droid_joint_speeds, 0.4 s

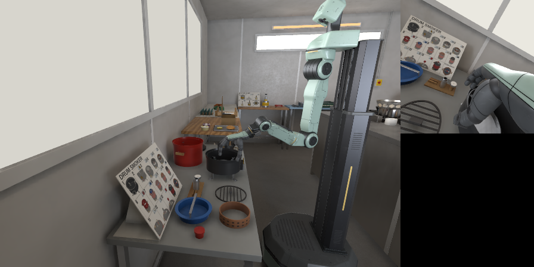R joints -29 -4 120 -20 -67 36, 551 213 183, 27 18 -95, 96 -8 26, 82, tips 20 3 149, 31 103 150, 8 105 150, -13 48 80. Torso joints 640. Base. Camera 486 1312 597, 20 -95 -25, -98 -20 0

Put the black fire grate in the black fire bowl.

[-0.10, 0.16, -0.54, 0.51, 0.13, 0.00, 0.54, 0.000, 0.033, 0.000, 0.000, -0.036, 0.000, 0.000, -0.033, 0.000, 0.000, 0.000, 0.000, 0.000, 0.000, 0.000, 0.000]
